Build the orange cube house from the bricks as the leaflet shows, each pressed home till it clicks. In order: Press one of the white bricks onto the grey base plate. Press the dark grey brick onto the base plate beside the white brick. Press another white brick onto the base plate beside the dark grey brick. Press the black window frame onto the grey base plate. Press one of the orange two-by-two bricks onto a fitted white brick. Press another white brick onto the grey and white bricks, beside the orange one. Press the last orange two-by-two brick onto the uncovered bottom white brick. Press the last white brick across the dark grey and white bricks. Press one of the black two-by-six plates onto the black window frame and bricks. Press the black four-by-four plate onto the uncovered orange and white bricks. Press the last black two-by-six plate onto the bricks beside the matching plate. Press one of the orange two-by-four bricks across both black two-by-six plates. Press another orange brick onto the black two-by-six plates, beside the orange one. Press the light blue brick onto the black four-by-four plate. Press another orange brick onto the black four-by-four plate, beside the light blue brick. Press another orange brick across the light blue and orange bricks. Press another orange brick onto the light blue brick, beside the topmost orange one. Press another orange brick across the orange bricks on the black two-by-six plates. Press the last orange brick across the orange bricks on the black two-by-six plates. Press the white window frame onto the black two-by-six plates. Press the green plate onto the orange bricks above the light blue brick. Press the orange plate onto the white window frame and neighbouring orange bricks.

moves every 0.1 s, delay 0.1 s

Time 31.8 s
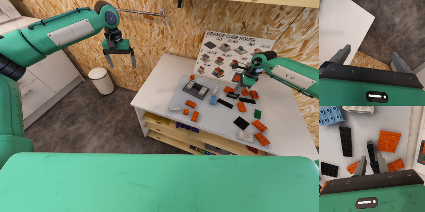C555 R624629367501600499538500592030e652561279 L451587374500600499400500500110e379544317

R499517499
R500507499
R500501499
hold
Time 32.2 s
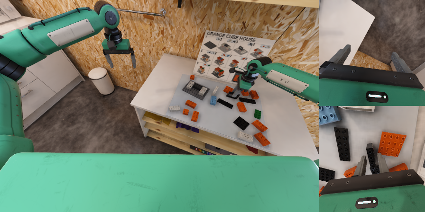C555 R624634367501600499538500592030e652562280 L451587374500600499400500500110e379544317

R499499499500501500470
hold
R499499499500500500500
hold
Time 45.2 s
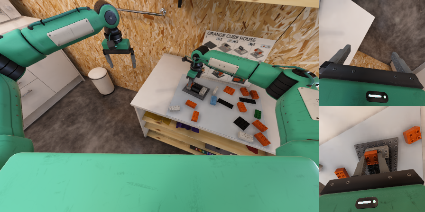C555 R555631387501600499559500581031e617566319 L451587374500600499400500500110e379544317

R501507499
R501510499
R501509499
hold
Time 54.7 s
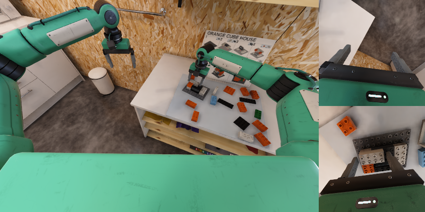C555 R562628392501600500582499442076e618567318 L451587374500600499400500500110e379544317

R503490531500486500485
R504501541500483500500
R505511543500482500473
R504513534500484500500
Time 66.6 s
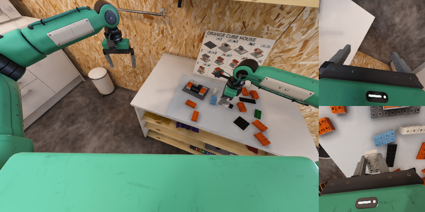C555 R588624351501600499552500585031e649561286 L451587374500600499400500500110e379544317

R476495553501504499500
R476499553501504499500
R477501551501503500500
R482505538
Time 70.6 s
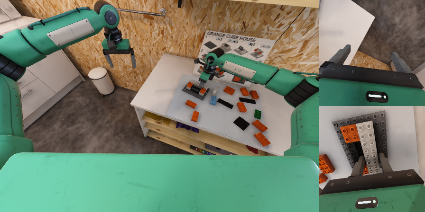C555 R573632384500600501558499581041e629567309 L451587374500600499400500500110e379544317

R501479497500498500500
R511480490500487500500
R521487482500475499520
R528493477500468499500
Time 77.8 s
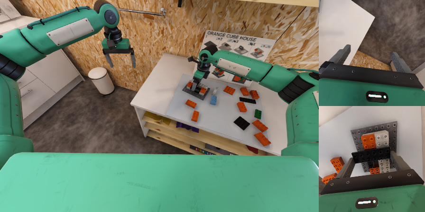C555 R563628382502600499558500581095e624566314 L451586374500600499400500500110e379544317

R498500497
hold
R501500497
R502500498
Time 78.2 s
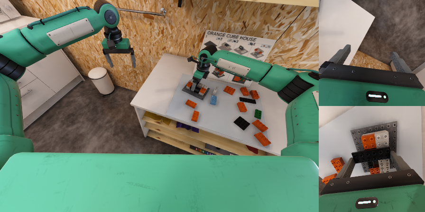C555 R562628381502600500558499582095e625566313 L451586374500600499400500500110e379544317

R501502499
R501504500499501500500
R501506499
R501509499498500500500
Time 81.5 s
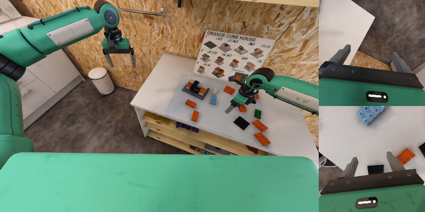C555 R607628331501600500576500565078e660559257 L451586374500600499400500500110e379544318

R532511462499505500500
R525512471499504500500
R516510481
R507505490500501500500
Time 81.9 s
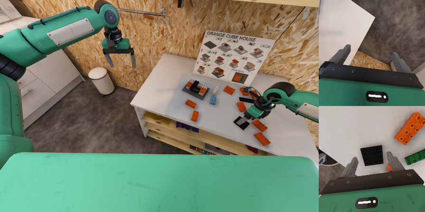C555 R619633319500600499580500560078e662555241 L451586375500600499400500500110e379544318

R502501496
hold
R499499500
hold
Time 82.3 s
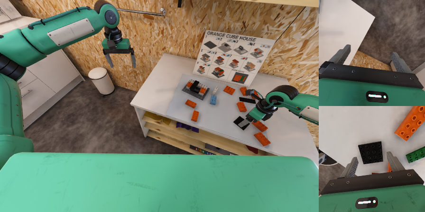C555 R620634318500600499580500560078e662555239 L451586375500600499400500500110e379544318

hold
hold
R498499500
hold
hold
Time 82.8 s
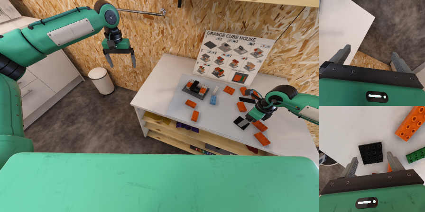C555 R619634318500600499580500560078e662555240 L451586375500600499400500500110e379544318

hold
R499508498
R499516498501501499500
R499513499
R499506500
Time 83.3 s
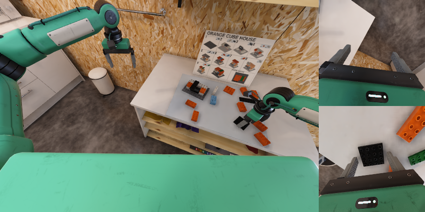C555 R619639318501600499581499559078e662556241 L451586375500600499400500500110e379544318

hold
R500499499
hold
hold
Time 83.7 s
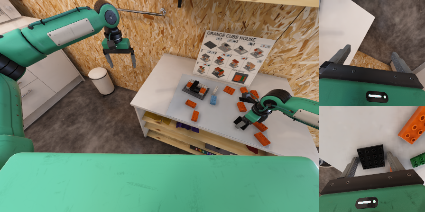C555 R619640318501600500581499559078e662556241 L451586375500600499400500500110e379544318

R499499499500500500460
R499499499500500500460
R499499499500500500460
R499499499500500500490
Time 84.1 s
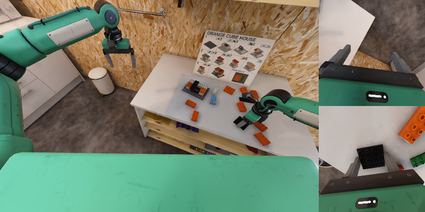C555 R619640318501600499581500559063e662556241 L451586375500600499400500500110e379544318

R499499499500500500490
R499499499500500500490
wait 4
R500486499
R498474502500499500500
R489472513500497500500
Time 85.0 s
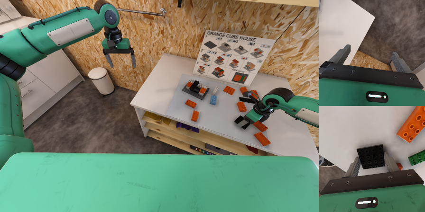C555 R619634318501600500581500559063e662555240 L451586375500600499400500500110e379544318

R479477526500496500500
R471485536500495499500e495508548
R467491542500493499500
R466492543500493500500
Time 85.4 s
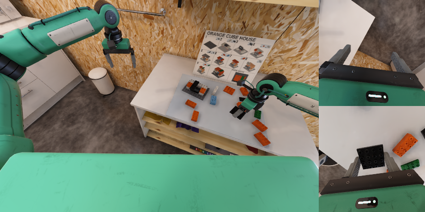C555 R608627334502600499575499566063e660558258 L451587375500600499400500500110e379544318

R465493543500493500500
R465493544501493500500
R466493543501493500500
R466493543501494500500e474502549
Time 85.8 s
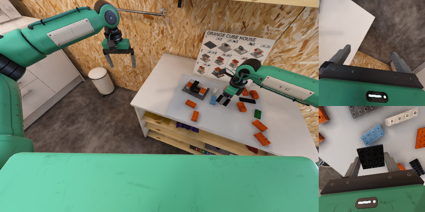C555 R592625353501600499568500573063e651562282 L451587374500600499400500500110e379544317

R466494544501494500500e470500549
R465496544501493500500
R467500541501493500500
R475504531501495500500
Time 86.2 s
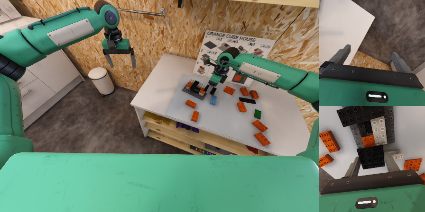C555 R578624373501600499560500580063e637563302 L451587374500600499400500500110e379544317

R483506521501497500500
R492504510
R498501502500499500500
hold
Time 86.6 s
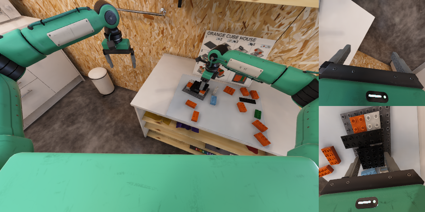C555 R573626379501600500558499582063e632564307 L451587374500600499400500500110e379544317

hold
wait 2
R501499498
hold
hold
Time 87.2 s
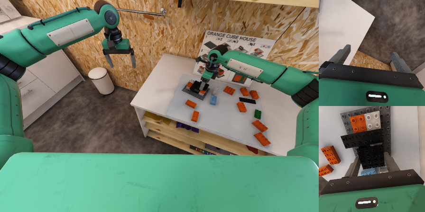C555 R573626378501600500557500582063e632564307 L451587374500600499400500500110e379544317

hold
R500502499
R500505500
R498505501500501500500
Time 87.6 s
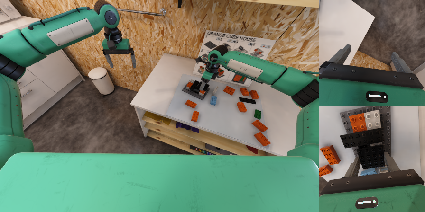C555 R573627378501600500557500582063e632565307 L451587374500600499400500500110e379544317

R497502501
R499500501
hold
R499499499
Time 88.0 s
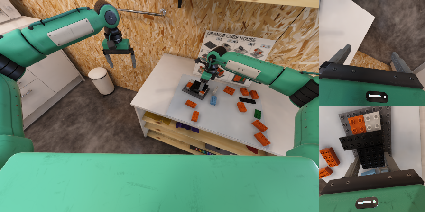C555 R573628379501600499558500581063e631565308 L451587374500600499400500500110e379544317

R499500497
R499500498
R500500499
R500502499
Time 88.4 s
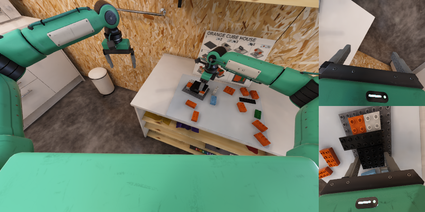C555 R573628379501600500558499581063e631565308 L451587374500600499400500500110e379544317

R501505499
R501508498
R501512498
R501515498
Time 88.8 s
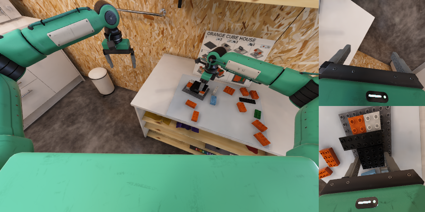C555 R573628379501600500558499581063e632566308 L451587374500600499400500500110e379544318

R501517498
R501518498
hold
hold
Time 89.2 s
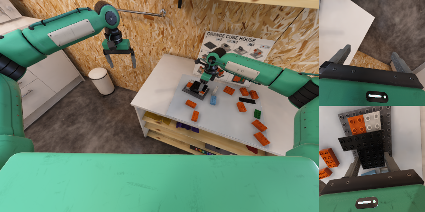C555 R573629380501600500558499581063e632566308 L451587375500600499400500500110e379544318

hold
R501508498500500500500
R500501499500500500513
R500500499
hold
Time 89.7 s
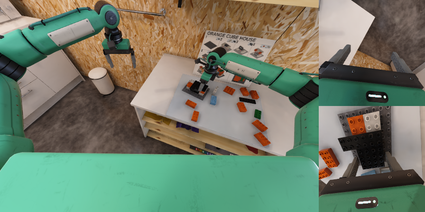C555 R573629379501600500558499581076e631566307 L451587374500600499400500500110e379544317

hold
hold
hold
hold
R500491499
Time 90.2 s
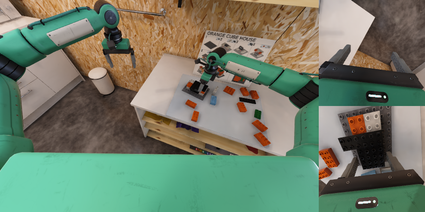C555 R573629379501600500558499581076e631566307 L451587374500600499400500500110e379544317

R503484498500502500500
R518483494500509500500
R535487489500516500511
R547493486500521500500
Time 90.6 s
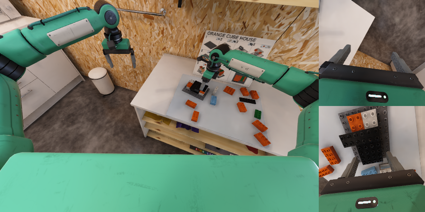C555 R578624377501600500566499575076e637563302 L451587374500600499400500500110e379544317

R553500484500524500522
R554506484500525500500e523498469
R554507485500525500511e520496471
R554506485500525500500
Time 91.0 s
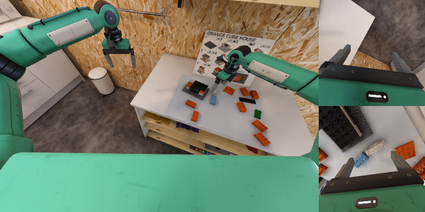C555 R601625371501600500588499547108e647562288 L451587374500600499400500500110e379544317

R554506484500525500500
R554506484500525500500
R553506485500525500500
R552509485500525500500
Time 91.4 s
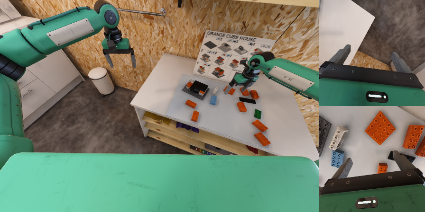C555 R626627364501600500600499509110e654561275 L451586374500600499400500500110e379544317

R550512486500523499500
R538513488500518499500
R524511492500512500500
R511506496
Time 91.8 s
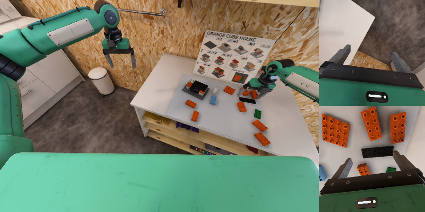C555 R645633359501600499598499478110e657562268 L451586374500600499400500500110e378544318

R503501499500501499500
hold
R498498499500500500500
hold
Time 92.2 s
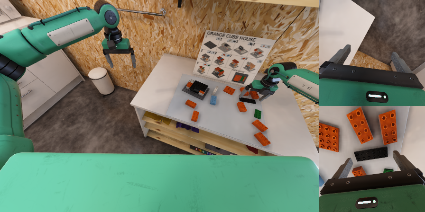C555 R647634358501600499597499475110e657562268 L451587374500600499400500500110e379544317

R499500499
R499508499
R498515499
R498512499
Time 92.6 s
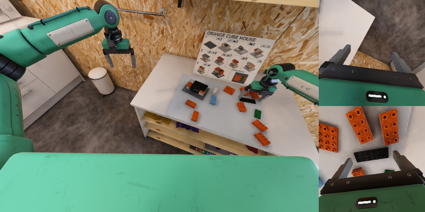C555 R647638358501600499597499475110e657563268 L451586374500600499400500500110e379544318

R499505500
R499501499
hold
hold
